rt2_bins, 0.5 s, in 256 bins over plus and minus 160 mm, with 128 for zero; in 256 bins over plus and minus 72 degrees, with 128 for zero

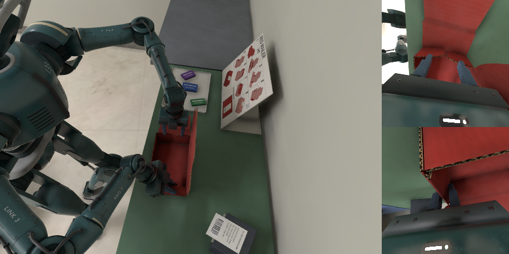R 518 -109 50, 60 6 -80, -6 100 2, 16. L 487 119 77, 1 -1 -100, 100 2 1, 62. Base. Camera 549 -448 867, 1 61 -79, 99 10 8

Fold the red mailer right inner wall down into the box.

0 130 121 113 119 122 122 235 128 128 128 128 128 128 112 128 128 128
